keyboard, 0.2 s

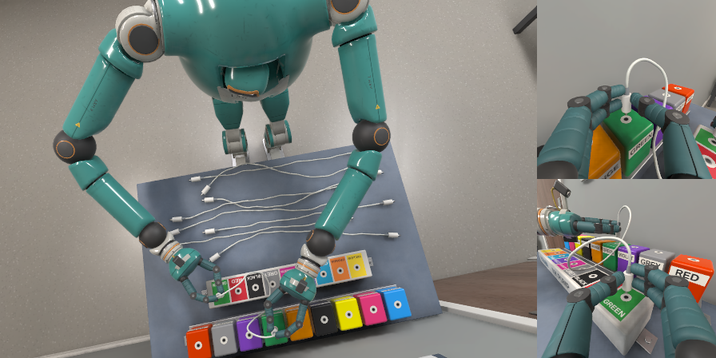R -138 905 -64, 77 0 -64, -63 -12 -77, 7, tips 0 -10 145, 12 13 146, -12 14 147. L 16 846 -143, -49 0 -87, -87 6 49, 7, tips 0 13 144, 12 -9 146, -12 -12 146. Base. Camera 992, 0 97 26, 100 0 0

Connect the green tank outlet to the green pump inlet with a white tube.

R> f4 x7 L> f4 j1 x7
